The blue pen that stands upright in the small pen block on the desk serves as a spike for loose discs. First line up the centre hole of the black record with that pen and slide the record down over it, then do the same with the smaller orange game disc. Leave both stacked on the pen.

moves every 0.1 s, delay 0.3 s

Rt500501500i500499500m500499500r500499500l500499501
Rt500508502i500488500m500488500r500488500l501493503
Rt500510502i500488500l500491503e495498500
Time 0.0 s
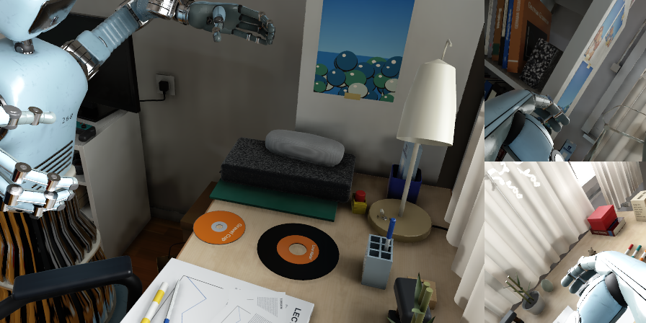C531 R439570370576540551543528414108t516523626i525655627m507655627r489656622l472656603e363608358 L501568508529535411405503470108t516477626i525345627m506345627r489344622l472344603e417577600

Rt500510500i500488500m500488500r500488500l500488501
R500500501t500512499i500488500m500488500r500488500l500489499
Rt500510500i500488500m500488500r500488500l500489499
Rt500506500i500488500m500488500r500488500l500489500
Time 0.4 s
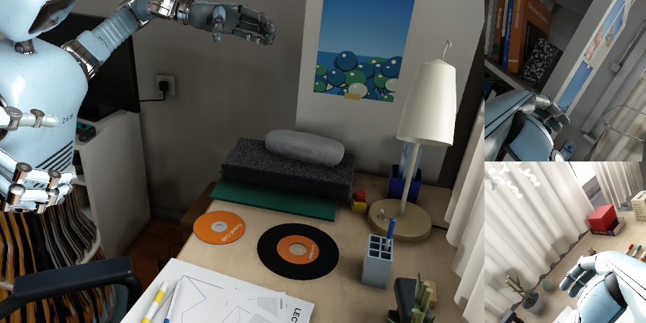C531 R439570370576540551543528414093t516533628i525642627m506642627r489643622l473645607e362608358 L501568508529535411405503470108t516477626i525345627m506345627r489344622l472344603e417577600

Rt500504498i500488500m500488500r500488500l500488500
R499497500t500504499i500488500m500488500r500488500l500488500 L499497501
R498491500t500509500i500488500m500488500r500488500l500489500e494491501 L498490501e503500501
R498482501500500499500t500512500i500489500m500488500r500489500l500490500e491482502 L497482501500500499500e505494501
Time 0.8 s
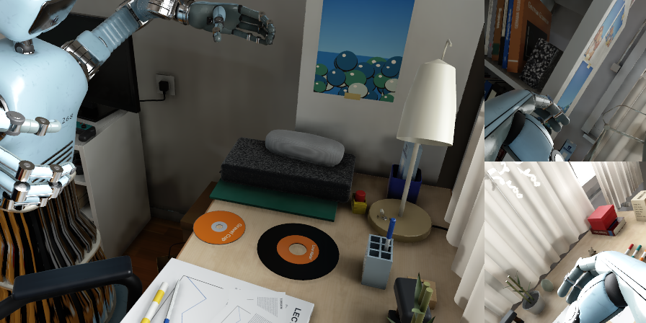C531 R439570370576540551543528414071t516541628i525628627m506628627r489629622l473631606e362608358 L501568508529535411405503470108t516477626i525345627m506345627r489344622l472344603e417577600

R497475501t500512500i500495500m500495500r500495500l500495500e490475502 L497474501e504486500
R498473500t500512499i500496500m500496500r500496500l500496500e491471501 L499473501e504483499
R498475500t500512499e493473501 L498475499e504482499
R498478499t500507499i500499500m500499500e493476502 L498478499e502479499
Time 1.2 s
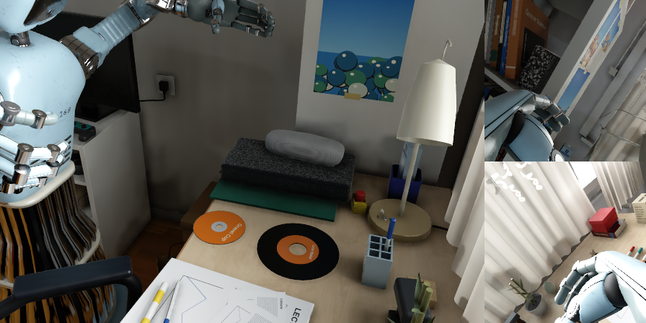C531 R439564371576539552543528414044t516552628i525613627m506613627r489613622l473616606e360603358 L500562508529534411405504470108t516477626i525345627m506345627r489344622l472344603e418576600

R498479499t500503500i500497500m500498500e493477502 L500479499e501478499
R498481500t500502500i500499500m500499500e494479502 L500481499e502481499
R500487500t500504500i500498500m500499500e495485502 L500487500e502486500
R501495499500500500500i500501500m500501500e497493502 L500495501500499501500e504497500
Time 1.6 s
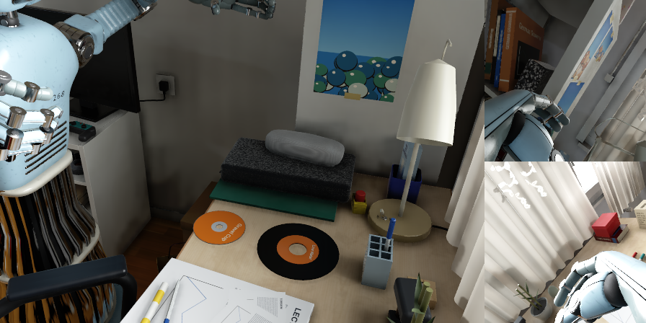C531 R439553370576539551543528414030t516564627i525611627m506611627r489611622l473614606e357592359 L500552508529535411405504470108t516477626i525345627m506345627r489344622l472344603e419568600

R500500500500500501500t500505499i500499499m500499499 Le505503499
R500501501t500501500i500501500m500501500 L499500501500500500500
R499499501
Rt500499500
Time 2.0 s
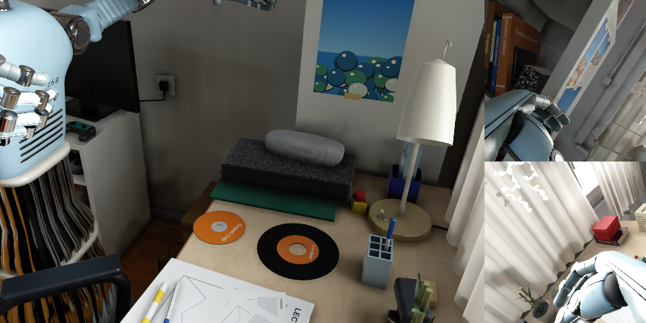C531 R439549370576540551543529414026t516567627i525609627m506610627r489611622l473614606e354585360 L501548508529535411405503470108t516477626i525345627m506345627r489344622l472344603e420563599

hold
R500499501499499500500
R503501503498497500500
R508503505496495501500e506501500
R513507508494493503500e508503499
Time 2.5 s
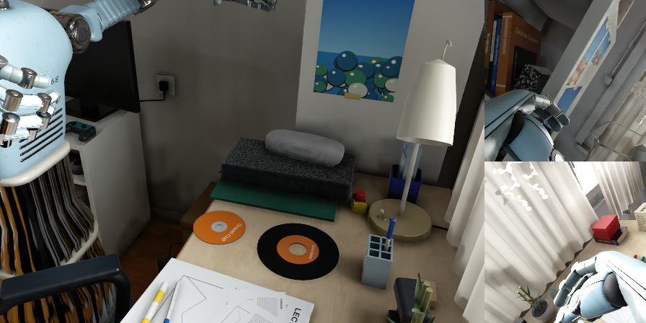C531 R440550370576540551543529414026t516568627i525610627m506611627r489611622l473614606e354585360 L501548508529535411405503470108t516477626i525345627m506345627r489344622l472344603e421564599

R519511511492490504500e511502500
R524513515491487504500e512502500
R527515518489485504500e513503500
R530519521486483505500e516503500
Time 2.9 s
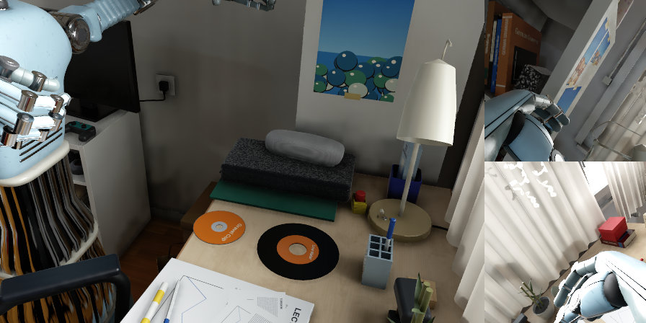C531 R443552372571545554548525416026t516568626i525610627m506611627r489611622l473614606e356585360 L501548508529535411405503470108t516477626i525345627m506345627r489344622l472344603e421564599

R532522525484480505500e519504501
R533525530483478505500e522504502
R533528534481476504500
R532531536480475503500 L500499499
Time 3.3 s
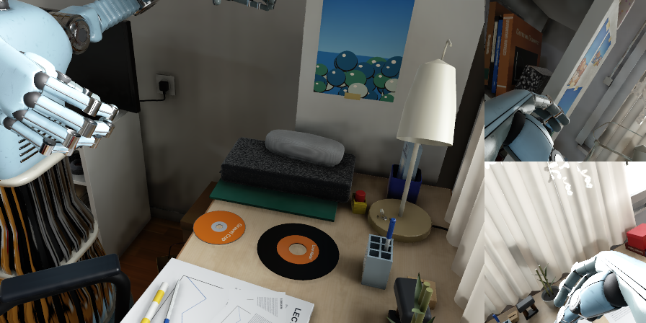C531 R456561381552562559567514427026t516568626i525610627m506611627r489611622l473614606e364586360 L501548508529535411405503470108t516477626i525345627m506345627r489344622l472344603e421564599

R531533539479473502500
R529536543477471501500e524501505
R527538545476470500500e523498505
R523539546476470499500e524498506 L499500501
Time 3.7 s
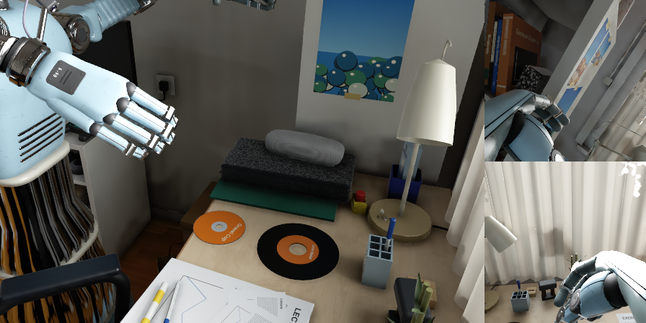C531 R467573394529579554586503449026t516568626i525610627m506611627r489611622l473614606e372587361 L501548508529535411405503470108t516477626i525345627m506345627r489344622l472344603e421564599

R520541546476470498500e524497506
R516542544476469498500e524496507
R511542542477469497500e522495507
R507542538478470496500e520494507
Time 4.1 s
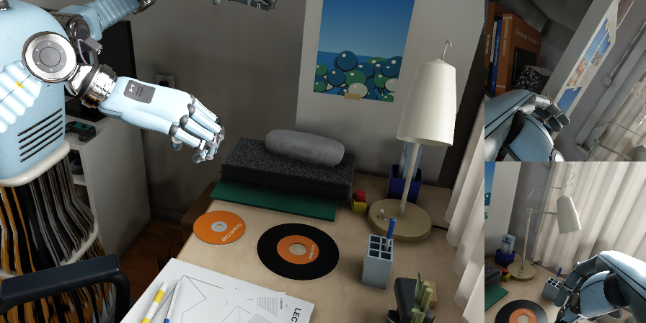C531 R478590411507595530600495492026t516568626i525610627m506611627r489611622l473613606e383587363 L501548508529535411405503470108t516477626i525345627m506345627r489344622l472344603e421564599

R504542535478470495500e520493508
R502540531479471495500e518493508
R499538526481473495500e517493508
R497535521482475495500e515492507
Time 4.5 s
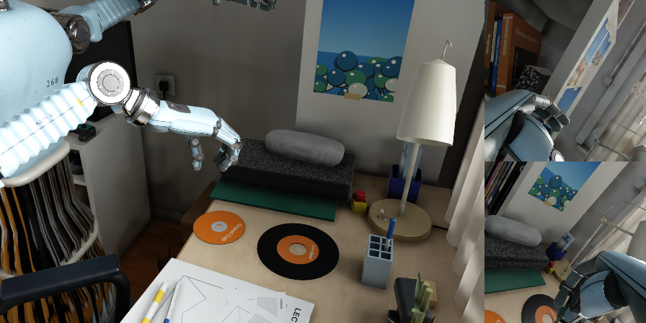C531 R484609428504600496592498539026t516568626i525610627m506611627r489611622l473613606e393584366 L501548508529535411405503470108t516477626i525345627m506345627r489344622l472344603e421564599

R496533517483476496500e514492507
R496529513485479496500e512492506
R495525509488482497500e509494505
R495521507490484497500e507494504
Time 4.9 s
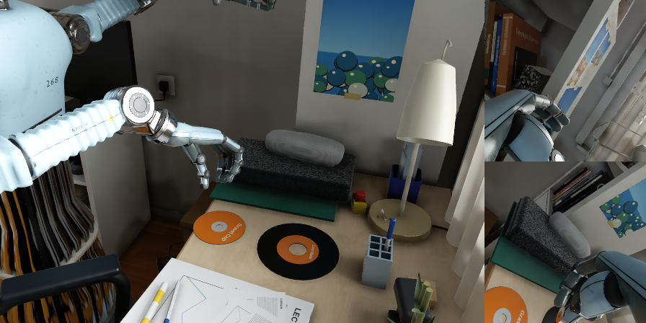C531 R485626438517594470569510572026t516568626i525610627m506611627r489611622l473613606e401581369 L501548508529535411405503470108t516477626i525345627m506345627r489344622l472344603e421564599

R496516505492487498500e506494503
R496513503494491499500e505496503
R497508501496494499500e503497502
R498504500498497499500
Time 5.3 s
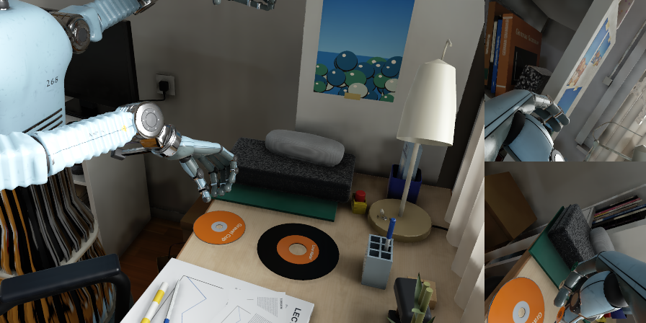C531 R484637442532585459547523585026t516568626i525610627m506611627r489611622l473613606e405578372 L501548508529535411405503470108t516477626i525345627m506345627r489344622l472344603e421564599

hold
R500500500
hold
hold
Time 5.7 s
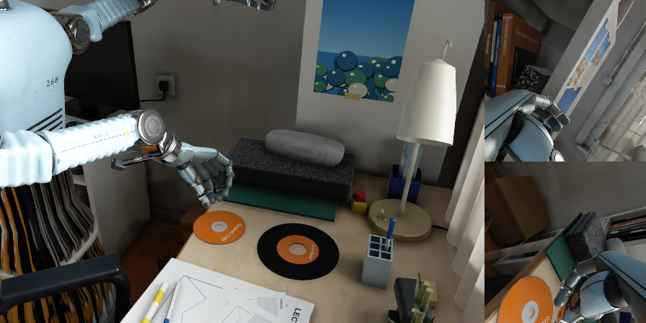C531 R483641443538582457539528588026t516568626i525610627m506611627r489611622l473613606e407577372 L501548508529535411405503470108t516477626i525345627m506345627r489344622l472344603e421564599

R501510499
R502520497500501500500
R502526496
R501526497
R501520498
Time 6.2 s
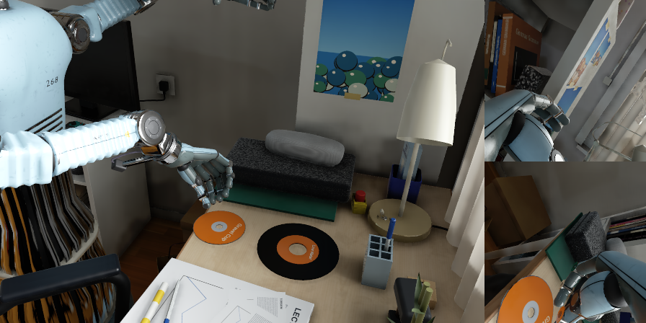C531 R483642443538582457539528588026t516568626i525610627m506611627r489611622l473613606e407578373 L501548508529535411405503470108t516477626i525345627m506345627r489344622l472344603e421564599

R500513499
R500510499
R499509500
R499508499i500502501
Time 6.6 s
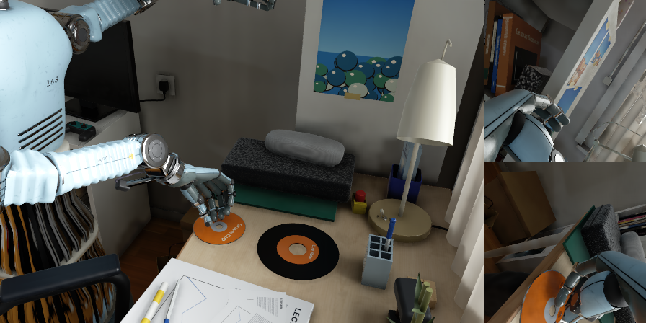C531 R484653441537582457540528587026t516568626i525610627m506611627r489611622l473613606e407584374 L501548508529535411405503470108t516477626i525345627m506345627r489344622l472344603e421564599

hold
Ri501505502
R499506497499501501500i501506502
Ri502507502
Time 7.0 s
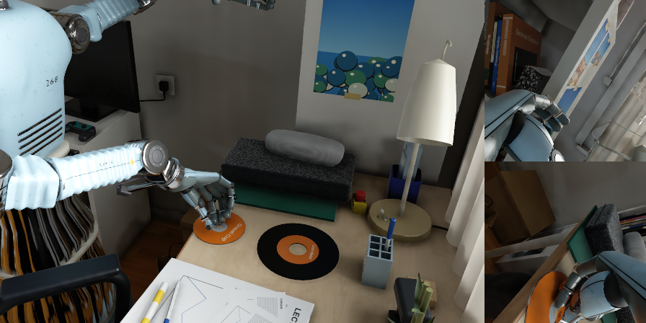C531 R484655442539582457540527588024t516568626i524606626m506611627r489611622l473613606e407586374 L501548508529535411405503470108t516477626i525345627m506345627r489344622l472344603e421564599

Ri502507503
Ri502508503
R499505498i502508503
R498504498i502509503
R493504500
R488504502i501509502
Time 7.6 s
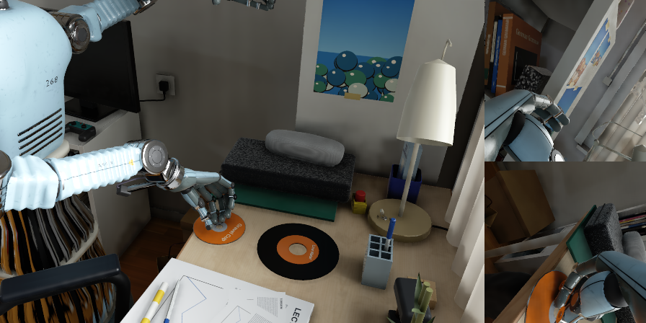C531 R484655442538582457540527588024t516568626i525607626m506611627r489611622l473613606e406586374 L500548508529535411405503470108t516477626i525345627m506345627r489344622l472344603e421564599

R485505503
R485503503499499501500
R488496503494496501500i502507502
R491489503489493500500
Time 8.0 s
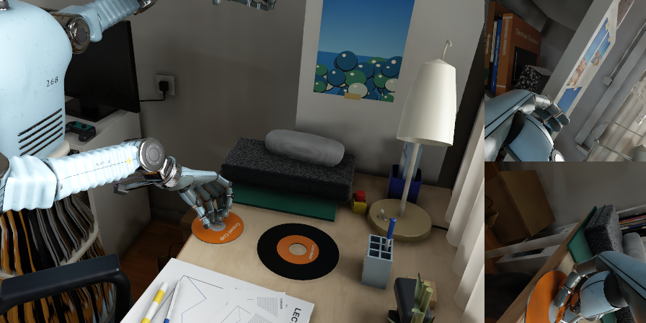C531 R482654442538582457540527587025t516568626i525610628m506611627r489611622l473613606e405586373 L501548508529535411405503470108t516477626i525345627m506345627r489344622l472344603e421564599

R489490507484489498500i501503500
R484496511480485497500i499496499
R482501512478484497500i499494498e522489515
R482502511478485497500i499494499
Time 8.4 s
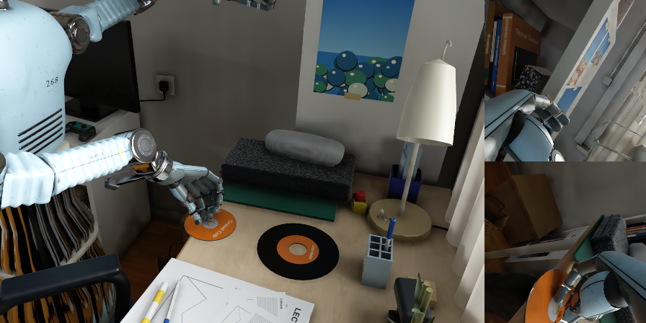C531 R478652443541578453535534587029t516568626i526617629m506611627r489611622l473613606e406584373 L501548508529535411405503470108t516477626i525345627m506345627r489344622l472344603e421564599

R482501511478485497500
R482501510478484497500
R483503509479485498500
R485505508479485498500
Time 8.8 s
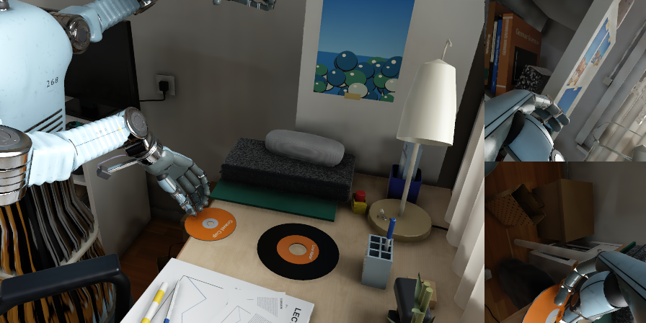C531 R471651447557559442519559578026t516568626i525612628m506611627r489611622l473613606e414580379 L501548508529535411405503470108t516477626i525345627m506345627r489344622l472344603e421564599

R488507505478485497500
R491509502478485497500
R494511501479485497500
R495512500479484497500
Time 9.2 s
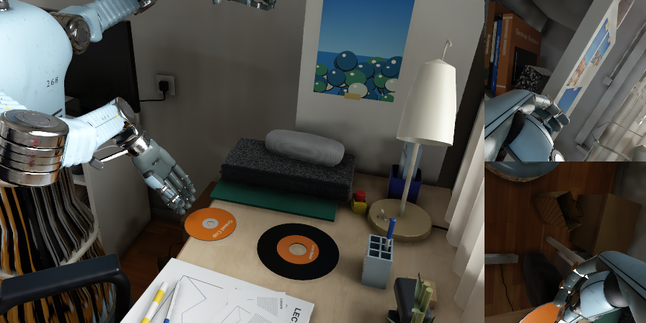C531 R464651452575534443504584554026t516568626i525610628m506611627r489611622l473613606e426579392 L501548508529535411405503470108t516477626i525345627m506345627r489344622l472344603e421564599

R496513499479484497500
R498514498479485497500
R499515498482488498500
R499513498487491499500
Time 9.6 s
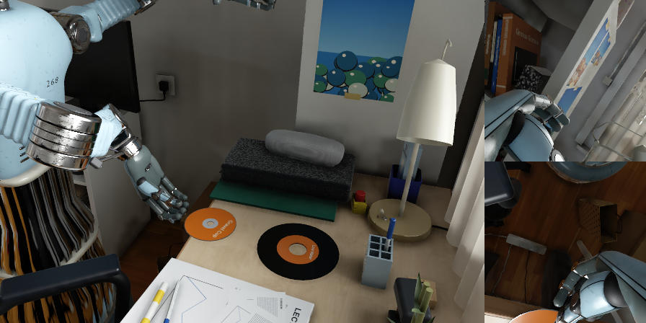C531 R463655452587515452499596529026t516568626i525610628m506611627r489611622l473613606e432580400 L501548508529535411405503470108t516477626i525345627m506345627r489344622l472344603e421564599

R499508499493495500500
hold
R500500500
hold
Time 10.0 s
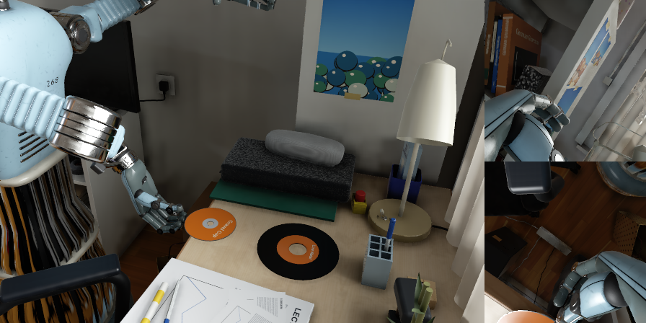C531 R463660452595501468500600502026t516568626i525610628m506611627r489611622l473613606e436583410 L501548508529535411405503470108t516477626i525345627m506345627r489344622l472344603e421564599

R501499500t500501502i500495500m500495500r500495500l500495500
R506500498t500505500
R512500497t500504501i500499500m500500499
R515500496t500504497i499499499m500500499
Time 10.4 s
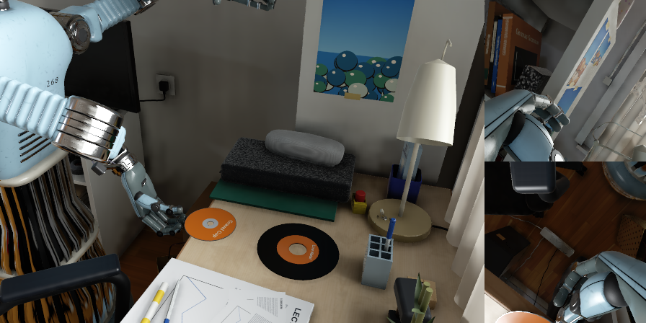C531 R463661452595500469500600500026t516568626i525610628m506611627r489611622l473613606e436583410 L501548508529535411405503470108t516477626i525345627m506345627r489344622l472344603e421564599

R515499496t500501500i500498499m500499500
R509500498t500497501i500499500m500497501
Rt500498500
R499500500t500499499
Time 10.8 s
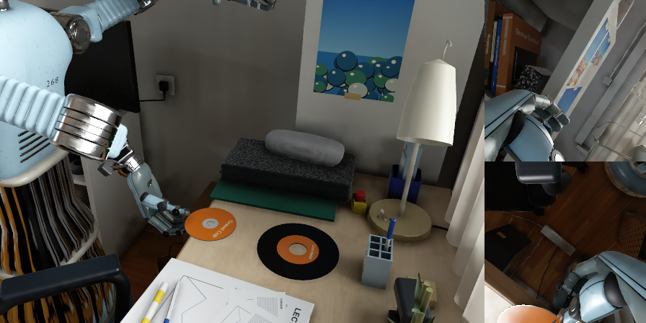C531 R467661451595500469500600500016t516574628i525607627m506608627r489606622l472609606e436582409 L501548508529535411405503470108t516477626i525345627m506345627r489344622l472344603e421564599

Rt500503499i500495500m500495500r500495500l500495500
Rm500495500
Ri500495500m500495500r500495500l500495500
Ri500495500m500495500r500495500l500495500
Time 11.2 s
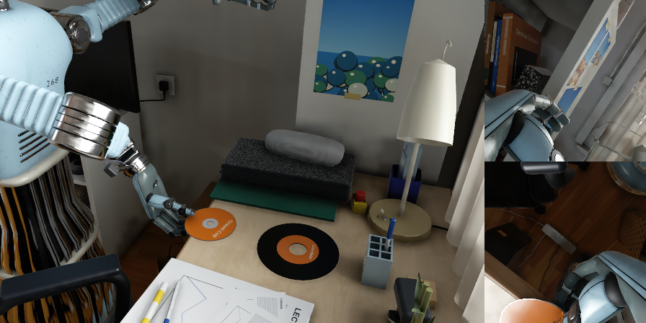C531 R470661451595500469500600500016t516573627i525606627m506605627r489606622l473609606e435581409 L501548508529535411405503470108t516477626i525345627m506345627r489344622l472344603e421564599

Ri500495500m500495500r500495500l500495500
Rt500500499i500495500m500495500r500495500l500495500
Rt500497500i500499500m500500499r500496500
Rt500503498i499496499m500497499
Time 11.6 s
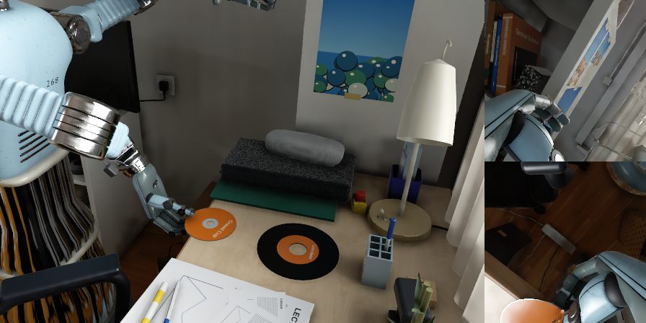C531 R469661451595500469500600500007t516575627i525599627m506599627r489600623l472602606e435581409 L501548508529535411405503470108t516477626i525345627m506345627r489344622l472344603e421564599

Rt500506499i500498500m500498500
Rt500505500
R500499500t500501500i500501500m500501500r500497500l500496500
R500494500t500501498i499498499m500499499r500496500
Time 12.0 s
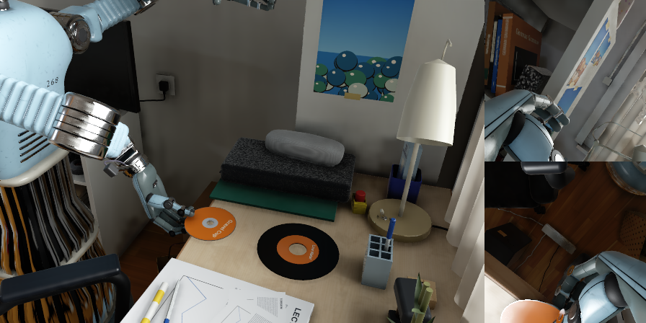C531 R469661451595500469500600500003t516575626i525595627m506595627r489594622l472597606e435581409 L501548508529535411405503470108t516477626i525345627m506345627r489344622l472344603e421564599

R499488500t501505497i499496498m500498499
R499485500t501507496i499495498e501487500
R500486500t501506498
R500492500r500498499
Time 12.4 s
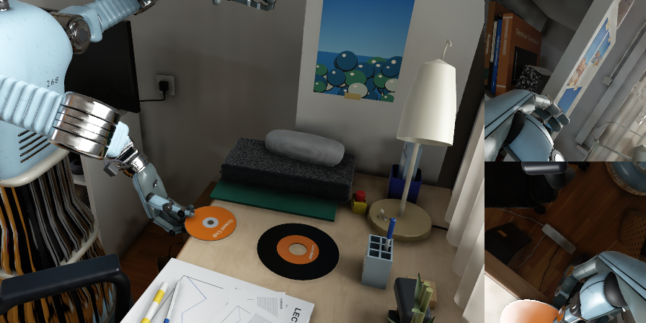C531 R469659451595501469499600500000t516577626i524594627m506593627r489591623l472594606e435579408 L501548508529535411405503470108t516477626i525345627m506345627r489344622l472344603e421564599

R501497499
hold
Rm500499500
R500499502
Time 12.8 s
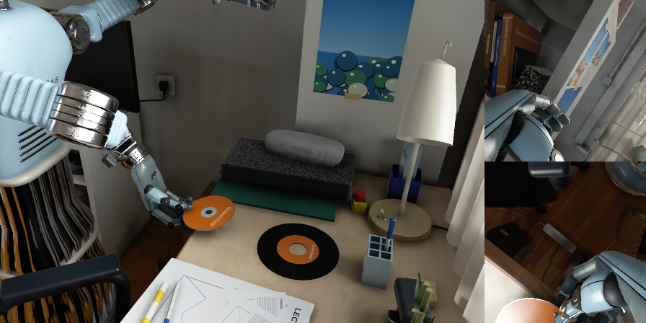C531 R469655451595501469499600500000t517579624i524593627m506593626r489591623l472593606e436576408 L501548508529535411405503470108t516477626i525345627m506345627r489344622l472344603e421564599

R503493510500500501500
R506486521499500502500
R510478534499500504500
R513474544499500506500
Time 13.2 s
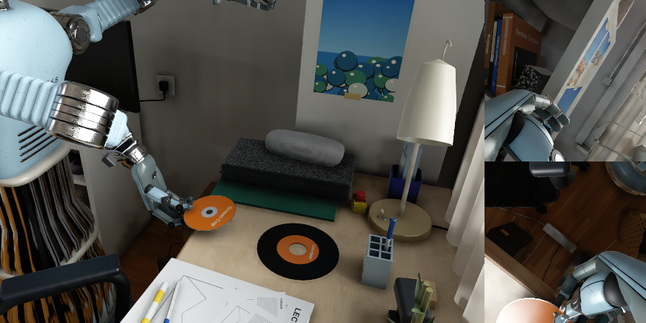C531 R469654451595500469500600500000t517579624i524593627m507593627r489590622l472593606e436576408 L501548508529535411405503470108t516477626i525345627m506345627r489344622l472344603e421564599

R515477551498500506500
R516484555498500506500
R517491557499500505500
R516496556500500504500
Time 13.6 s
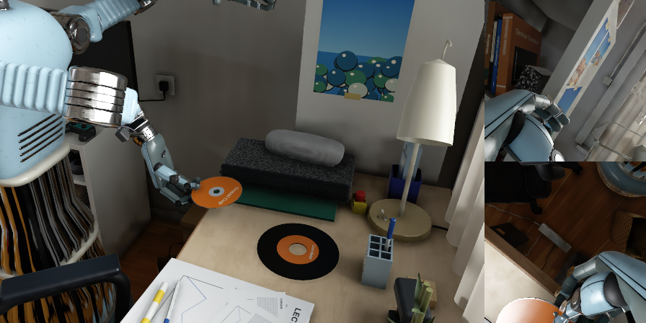C531 R474646464595506469493600499000t517579624i524593627m507593627r489590622l472593606e439571419 L501548508529535411405503470108t516477626i525345627m506345627r489344622l472344603e421564599

R513499548500499504500
R510500537500499503500
R506505522500499501500
R503510509t500502500i499497499m500499499r500499500
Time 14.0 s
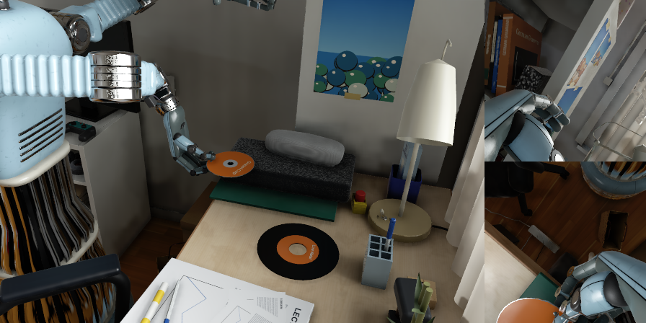C531 R481642489594513468485599496000t517579624i524593627m507593627r489590622l472593606e442571441 L501548508529535411405503470108t516477626i525345627m506345627r489344622l472344603e421564599

R501508501t500501501i500499500m500499500
Rt500499499i500501500m500501500r500501500l500501500
Rt500497499i500503500m500504500r500504500l500504500
Rt500498499i500503500
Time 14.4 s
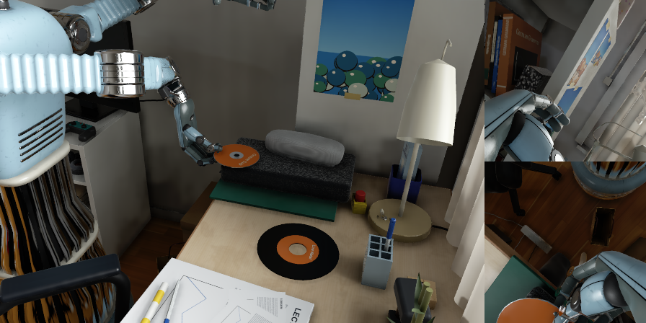C531 R484644500593516468481598496000t517579625i524593627m507592626r489590622l472593606e440574452 L501548508529535411405503470108t516477626i525345627m506345627r489344622l472344603e421564599

hold
Rt500503500
Rt500505501
Rt500504500i500505500m500505500r500505500l500505500
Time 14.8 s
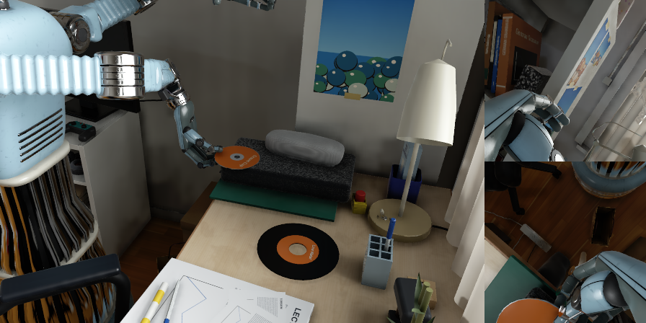C531 R484645500594516469482598496003t516576624i524596627m507596626r489593622l472596606e440575452 L501548508529535411405503470108t516477626i525345627m506345627r489344622l472344603e421564599

Rt500501499i500508500m500509500r500511500l500511500
Rt500498498r500510500l500510500
Rt500497500r500506500
Rt500499500
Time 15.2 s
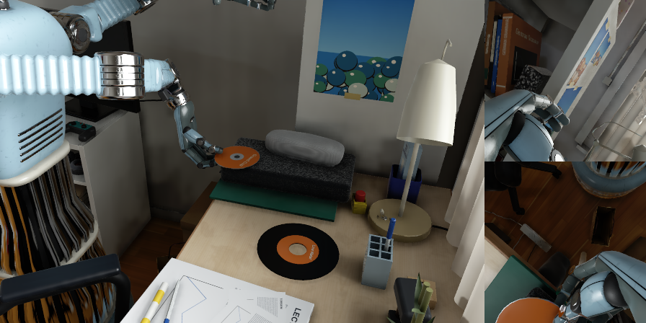C531 R484645500594516469482598496001t516580625i524598627m507598626r489595623l472598606e440575452 L501548508529535411405503470108t516477626i525345627m506345627r489344622l472344603e421564599

R498500501t500499503i500505501m500505501r500506500l500506500
R490500503t500492500i500505500
R482499503t500493500
R481499491i500502500
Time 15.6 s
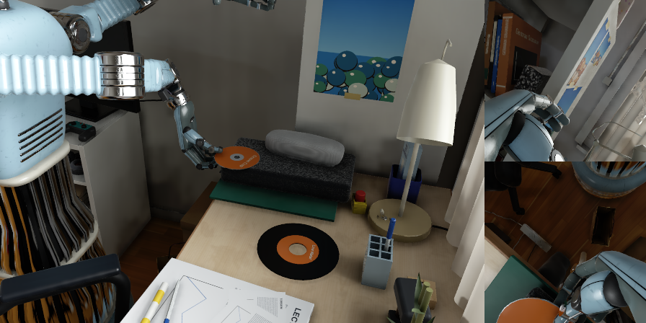C531 R484645500594516469482598496009t516579625i524605627m507605627r489605623l472608606e440575452 L501548508529535411405503470108t516477626i525345627m506345627r489344622l472344603e421564599

R483499475t499492502e504492478
R486498458
R489496447501501500500t500494501
R498495442504505501500t500497499
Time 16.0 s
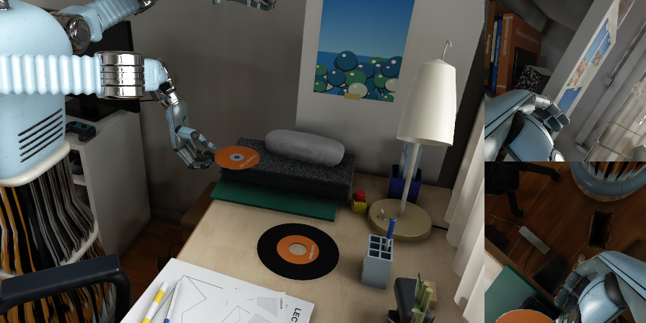C531 R478645499594516469482598496020t516573626i524610627m507610627r489611623l472614606e440574451 L501548508529535411405503470108t516477626i525345627m506345627r489344622l472344603e421564599

R507493442507508501500t501504498
R517490444511512500500t501504499
R523489449515515499500
R526492457517517499500
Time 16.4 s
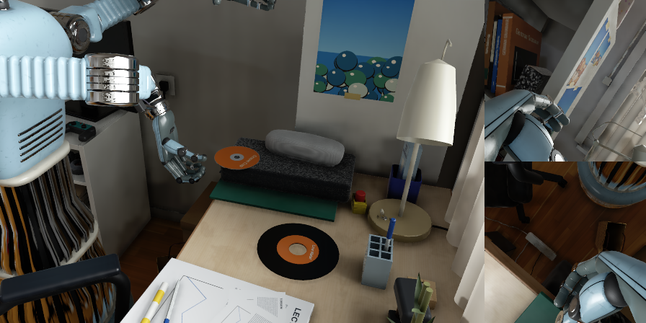C531 R474644478593517467482598499030t515564628i524610627m507610627r489611623l472614606e441570430 L501548508529535411405503470108t516477626i525345627m506345627r489344622l472344603e421564599

R527496466518518500500
R527498474519518500500 L500500500
R526499478519517499500
R525499479518517498500
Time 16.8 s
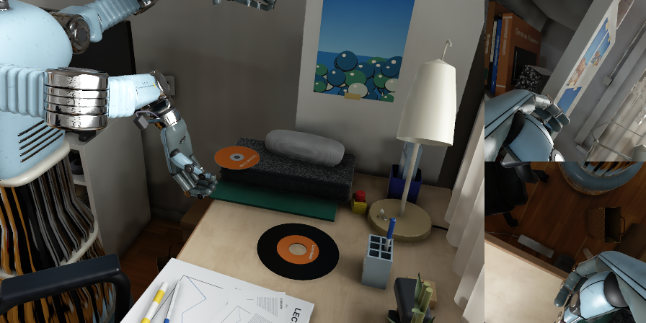C531 R482640456585525453485596524026t516568627i524610627m507610627r489611623l472614606e434568404 L501548508529535411405503470108t516477626i525345627m506345627r489344622l472344603e421564599

R525499480518517499500
R525499480519517499500
R525499479519517499500
R525499478519517499500e490508488
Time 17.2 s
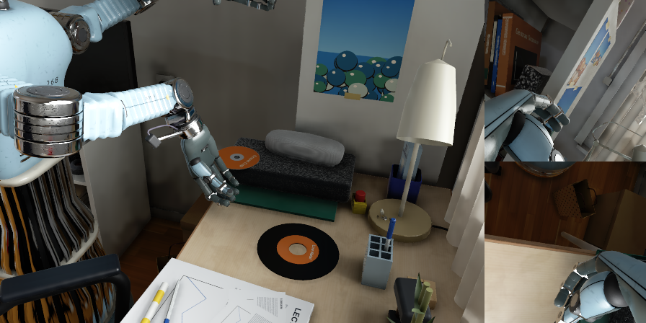C531 R495640444569542440498583556026t516568627i524610627m507610627r489611623l472614606e427573391 L501548508529535411405503470108t516477626i525345627m506345627r489344622l472344603e421564599

R525499477519518499500e492508491
R526500478519518498500e493511493
R526503478518517498500
R527511481518517499500
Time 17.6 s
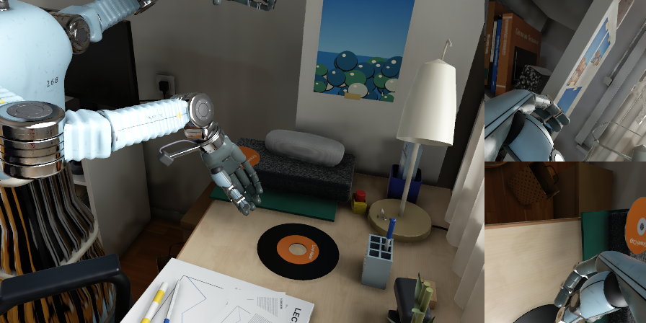C531 R504641435555557439514566574026t516568627i524610627m507610627r489611623l472614606e423576387 L501548508529535411405503470108t516477626i525345627m506345627r489344622l472344603e421564599

R528518486518516499500
R524520490515514499500
R517518493511511499500
R509511497506506499500
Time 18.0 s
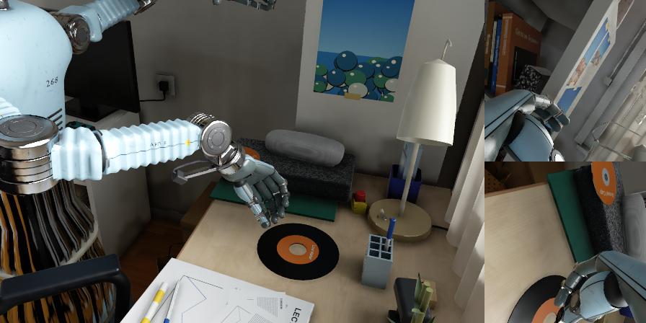C531 R516645426538575446539540583026t516568627i524610627m507610627r489611623l472614606e422584387 L501548508529535411405503470108t516477626i525345627m506345627r489344622l472344603e421564599

hold
hold
hold
hold
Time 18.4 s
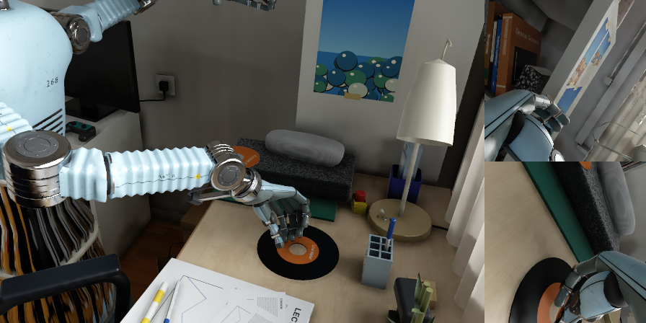C531 R522651423531582452550528582026t516568627i524610627m507610627r489611623l472614606e423589390 L501548508529535411405503470108t516477626i525345627m506345627r489344622l472344603e421564599

hold
R500504501
R500508501
R500510501
R498509501
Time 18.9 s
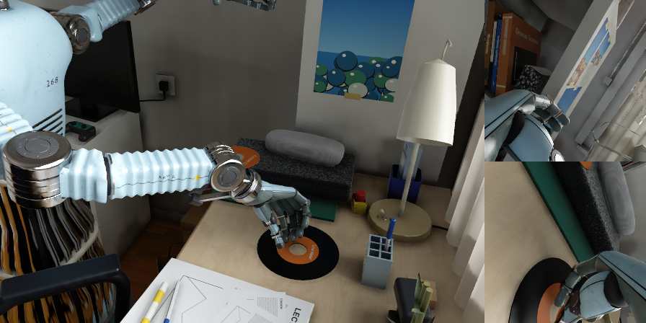C531 R522651423532582452550528582026t516568627i524610627m507610627r489611623l472614606e423589390 L501548508529535411405503470108t516477626i525345627m506345627r489344622l472344603e421564599

R487506504
R475505507
R466504509i501502501
R462504511i501503501e480496478
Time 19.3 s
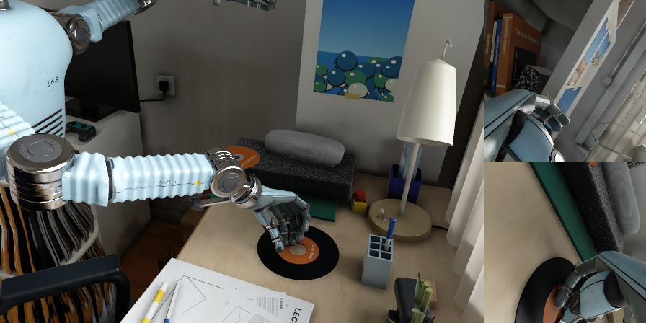C531 R522654424532582452550528582025t516568627i524609627m507610627r489611623l472614606e423591391 L501548508529535411405503470108t516477626i525345627m506345627r489344622l472344603e421564599

R461504511i502503501e480497480
R461504511i502504501e481500483
R461504511e481502485
R460504511e482503487
